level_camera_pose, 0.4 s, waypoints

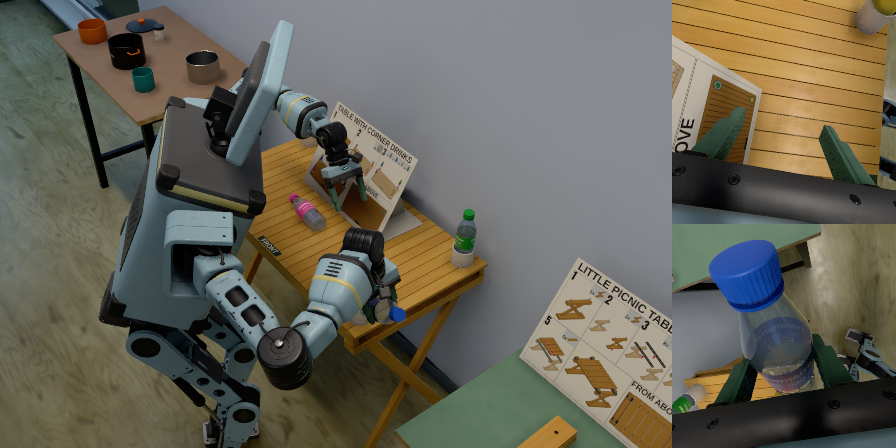R 96 1249 1207, 22 98 0, -82 19 -54, 56. L 33 1363 1770, 27 86 -42, -84 0 -54, 83. Base. Camera 2251, -1 63 77, 100 1 0
R524812552522598500418519446056 L508841692527586458416500446083 B500500500

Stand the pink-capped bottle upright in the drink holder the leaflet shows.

R524812552522598500418519446046 L480849717526587457415499447083
